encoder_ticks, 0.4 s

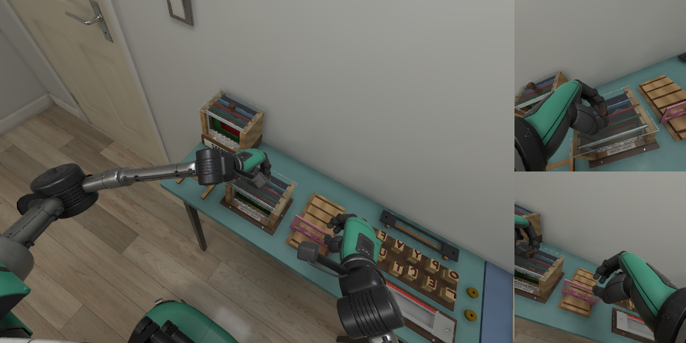R joints 65 68 -49 131 49 -68 68, 505 -169 215, 25 25 -93, 97 -5 25, 10, tips 15 35 124, 24 59 125, 6 59 125, -10 41 66, -21 39 59. L joints 64 35 -56 107 34 -75 69, 577 44 139, 14 -30 -95, -99 -8 -12, 13, tips 15 -30 124, 23 -58 126, 6 -58 125, -10 -43 56, -22 -42 51. Torso joints 238. Base. Camera 243 -86 726, 50 22 -84, 52 -85 9
2786,2820,1489,3543,2602,1272,2821,10,15,35,124,24,59,125,6,59,125,-10,41,66,-21,39,59,2778,2441,1407,3265,2438,1195,2831,13,15,-30,124,23,-58,126,6,-58,125,-10,-43,56,-22,-42,51,238,0,0,2048

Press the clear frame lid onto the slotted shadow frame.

2788,2821,1490,3545,2604,1271,2821,10,15,34,124,24,59,125,6,59,125,-10,41,66,-21,39,59,2779,2439,1410,3269,2439,1186,2829,0,16,-45,119,22,-49,122,5,-51,122,-10,-43,56,-21,-41,51,237,0,0,2048
